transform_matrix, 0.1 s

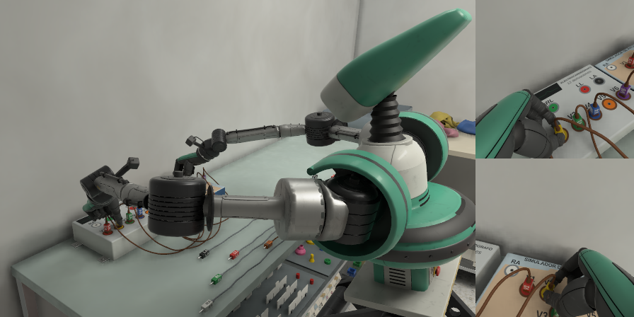R 747 -72 869, 12 37 -92, 98 -18 5, 0, tips 18 38 124, 16 58 125, 6 45 63, -10 43 56, -22 42 51. L 688 235 885, -6 -38 -92, -99 16 0, 0, tips 16 -37 124, 16 -58 125, 7 -45 62, -10 -43 56, -22 -42 51. Base. Camera -134 835 1419, 54 -77 -34, -82 -58 2
right matrix: 0.152 0.982 0.116 0.747 0.911 -0.185 0.369 -0.072 0.383 0.049 -0.922 0.869; gripper: 0.000; thumb: 0.018 0.038 0.124; index: 0.016 0.058 0.125; middle: 0.006 0.045 0.063; ring: -0.010 0.043 0.056; little: -0.022 0.042 0.051
left matrix: -0.153 -0.986 -0.062 0.688 -0.912 0.165 -0.376 0.235 0.381 -0.001 -0.925 0.885; gripper: 0.000; thumb: 0.016 -0.037 0.124; index: 0.016 -0.058 0.125; middle: 0.007 -0.045 0.062; ring: -0.010 -0.043 0.056; little: -0.022 -0.042 0.051
base: 0.000 0.000 0.000

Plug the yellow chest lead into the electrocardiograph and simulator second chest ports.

right matrix: 0.159 0.982 0.099 0.747 0.914 -0.184 0.361 -0.073 0.373 0.033 -0.927 0.861; thumb: 0.020 0.072 0.106; index: 0.023 0.023 0.105; ring: -0.010 0.044 0.056
left matrix: -0.149 -0.986 -0.080 0.688 -0.914 0.168 -0.370 0.235 0.378 0.018 -0.926 0.878; thumb: 0.020 -0.073 0.105; index: 0.023 -0.023 0.105; middle: 0.007 -0.045 0.063; little: -0.022 -0.042 0.052
